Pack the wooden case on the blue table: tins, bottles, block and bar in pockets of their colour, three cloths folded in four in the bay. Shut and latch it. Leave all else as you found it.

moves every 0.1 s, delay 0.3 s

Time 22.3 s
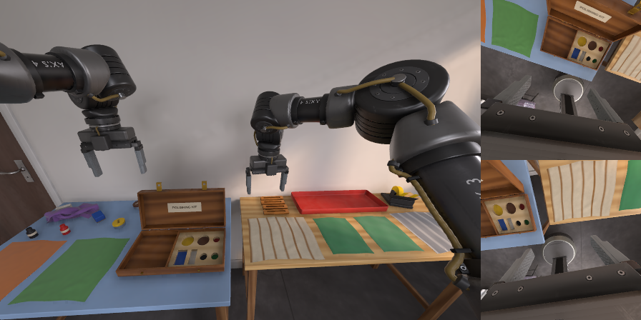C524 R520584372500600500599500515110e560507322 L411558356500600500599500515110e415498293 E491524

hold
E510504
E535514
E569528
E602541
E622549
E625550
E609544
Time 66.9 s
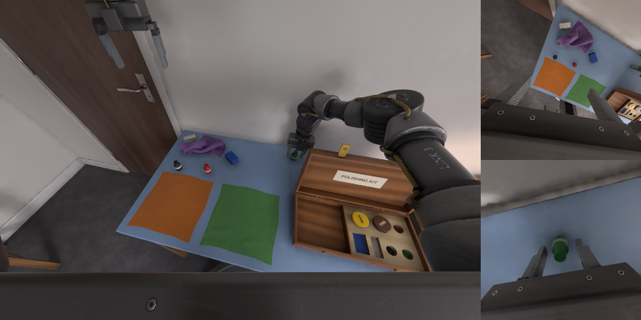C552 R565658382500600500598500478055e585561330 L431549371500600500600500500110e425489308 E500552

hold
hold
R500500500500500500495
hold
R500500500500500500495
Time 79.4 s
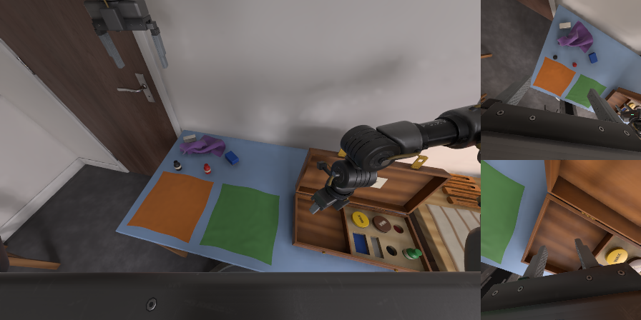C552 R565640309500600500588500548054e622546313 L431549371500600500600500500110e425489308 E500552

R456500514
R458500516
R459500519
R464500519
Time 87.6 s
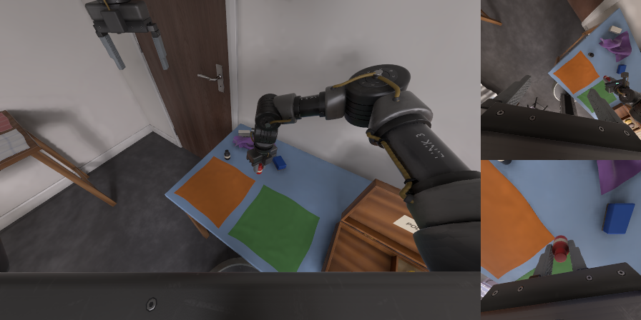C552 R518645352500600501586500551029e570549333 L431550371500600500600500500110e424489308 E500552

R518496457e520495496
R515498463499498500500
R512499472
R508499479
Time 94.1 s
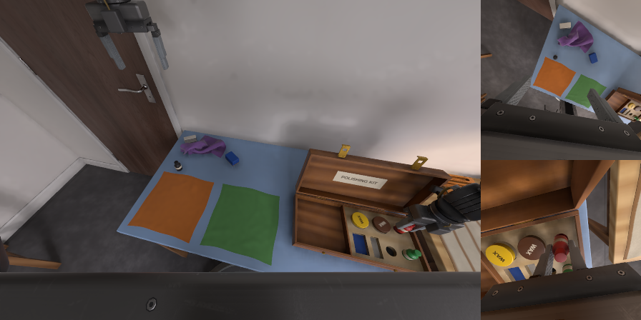C552 R644652294500600500597500478029e657556242 L431549371500600500600500500110e425489308 E500552

hold
R500502500
R500504500
R500506500
R500505500
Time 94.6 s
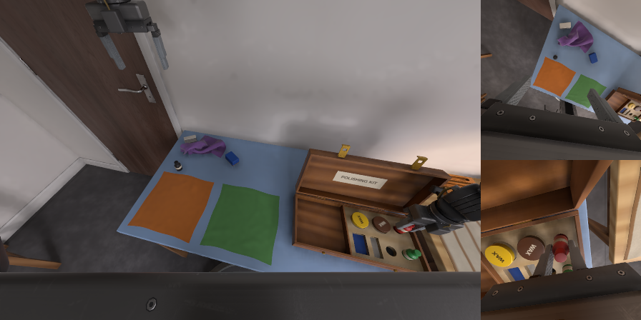C552 R644652294500600500597500478029e657556242 L431549371500600500600500500110e425489308 E500552

R500505500
R500505500
R499505500
R499505500
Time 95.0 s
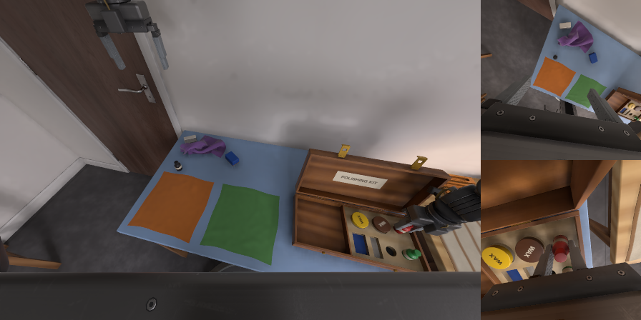C552 R644654294500600500597500478029e657556243 L431549371500600500600500500110e424489308 E500552

hold
R500502500
hold
hold
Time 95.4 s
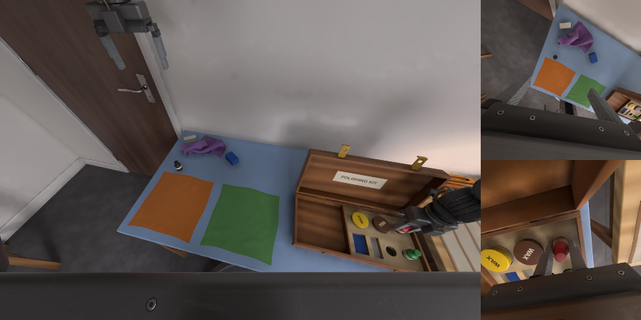C552 R643656294500600500597500478029e657557244 L431549371500600500600500500110e424489308 E500552

hold
R500499500500500500510
R500499500500500500508
hold
R500500500
hold
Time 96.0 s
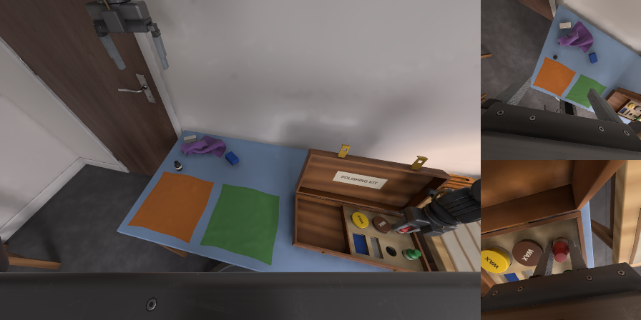C552 R644656294500600500597500478029e657557244 L431549371500600500600500500110e424489308 E500552

hold
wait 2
R500490500
R500481500
R500471500
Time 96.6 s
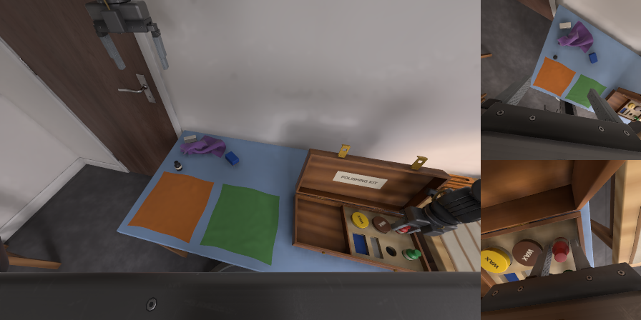C552 R644656294500600500597500478037e657557244 L431549371500600500600500500110e424489308 E500552

R498469499500499500508
R488472502500496500500
R476479504500492500516
R462485507500490500500
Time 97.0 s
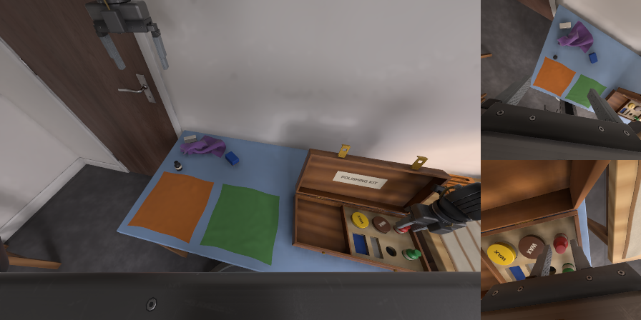C552 R644647294500600500598500478037e657556240 L431549371500600500600500500110e424489308 E500552

R452489508500490500500
R449494508499489500500
R451498508500488500500
R454500508500488501500
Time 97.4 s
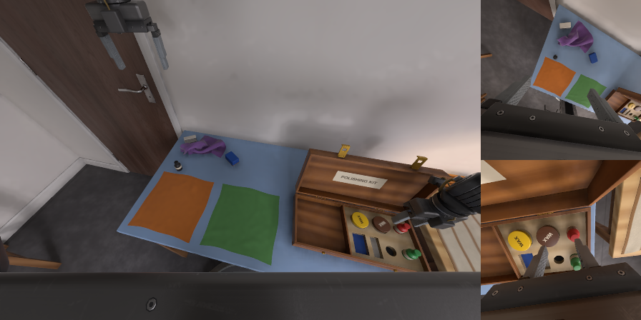C552 R631641296500600500599500489053e657555245 L431549371500600500600500500110e424489308 E500552

R455501508500487501503
R455501508500487501500e488493548 Le500500499
R455502508500487500500
R455501509500487500500
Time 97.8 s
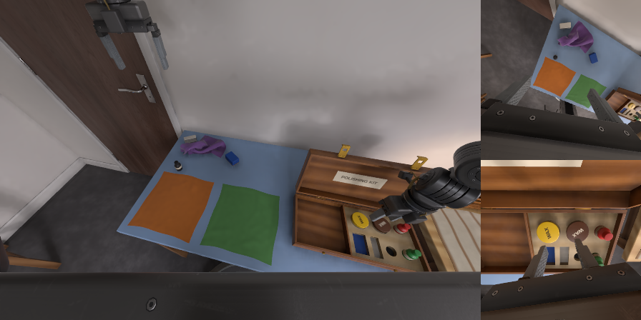C552 R613640299500600500600500505055e655553260 L431549371500600500600500500110e425489308 E500552

R454501509499487500500e477494555
R455501509499487501500e471489555
R455501509500487501500
R456500509500488500500
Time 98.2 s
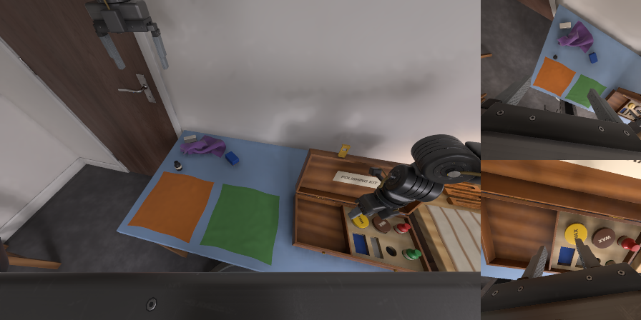C552 R596641303501600500598499522056e648551281 L431549371500600500600500500110e425489308 E500552

R455500508500488500500
R455500509500489500500
R455500509500490501500
R454500510500491501500e453494540
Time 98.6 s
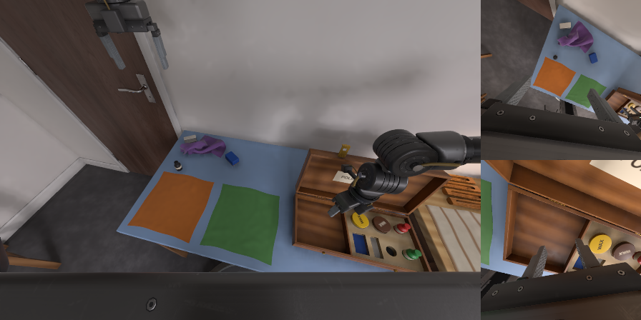C552 R579641306501600500593500537056e634548301 L431549371500600500600500500110e425489308 E500552

R455500510500491500500e449488538
R456500510500491500500e446486534
R456499510500491500500
R457499512500493501500
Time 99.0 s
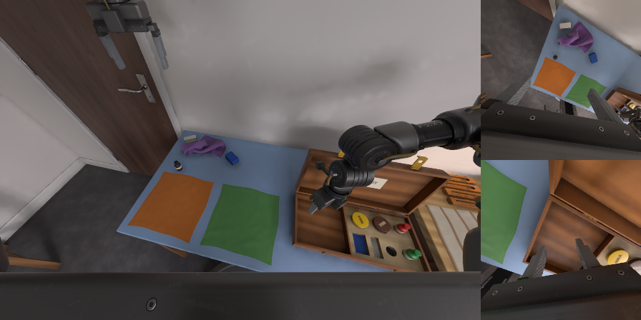C552 R562641310500600500587500549056e616546317 L431549371500600500600500500110e425489308 E500552

R457500512500495501500
R459500516
R459500519500500500500
R465500519
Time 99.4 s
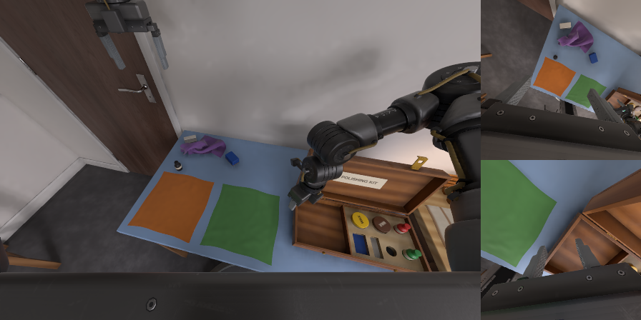C552 R546641314500600500582500557056e598544326 L431549371500600500600500500110e425489308 E500552

R471500516500502500500
R479499513
R486500509
R493500506
